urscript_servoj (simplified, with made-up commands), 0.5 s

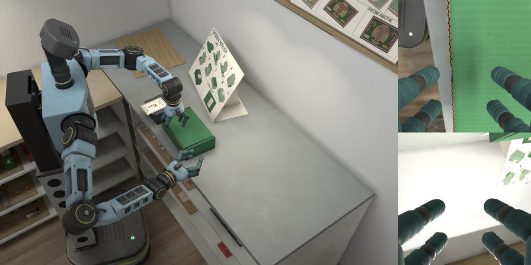R joints -47 73 14 125 -123 -13 101, 473 -261 171, 84 52 -12, -50 85 15, 35, tips 19 -25 131, 19 26 131, -19 25 131, -19 -25 131. L joints 74 15 -79 89 -105 96 85, 451 -6 123, -1 -1 -100, 97 22 -1, 47, tips 19 32 131, 19 -31 131, -19 -31 131, -19 31 131. Torso joints 701. Base. Camera 237 -1227 1394, 17 66 -73, 96 -28 -2
right: servoj([-0.8275, 1.2656, 0.2392, 2.1789, -2.1540, -0.2318, 1.7579])
right: rq_move(176)
right: set_thumb([0.019, -0.025, 0.131])
right: set_index([0.019, 0.026, 0.131])
right: set_middle([-0.019, 0.025, 0.131])
right: set_ring([-0.019, -0.025, 0.131])
left: servoj([1.2850, 0.2554, -1.3767, 1.5572, -1.8379, 1.6727, 1.4864])
left: rq_move(149)
left: set_thumb([0.019, 0.032, 0.131])
left: set_index([0.019, -0.031, 0.131])
left: set_middle([-0.019, -0.031, 0.131])
left: set_ring([-0.019, 0.031, 0.131])
set_torso([0.701])
set_base([0.000, 0.000, 0.0000])

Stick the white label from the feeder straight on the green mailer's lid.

right: servoj([-0.8162, 1.2681, 0.2222, 2.1719, -2.1528, -0.2381, 1.7550])
left: servoj([1.4209, 0.3459, -1.3347, 1.6638, -1.6948, 1.7606, 1.5136])
left: rq_move(135)
left: set_thumb([0.019, 0.034, 0.131])
left: set_index([0.019, -0.034, 0.131])
left: set_middle([-0.019, -0.034, 0.131])
left: set_ring([-0.019, 0.034, 0.131])
set_torso([0.703])
set_base([0.000, 0.000, -0.0004])
